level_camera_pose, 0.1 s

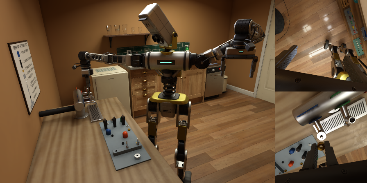R -374 359 1182, 0 100 0, -12 0 99, 18. L 453 218 784, 0 100 0, -94 0 33, 110. Base. Camera 641, -2 34 94, 100 5 0
R407590545500600500488500599018 L613555446500600500406500533110 B500500500

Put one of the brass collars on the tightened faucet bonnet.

R407591545500600500488500599000
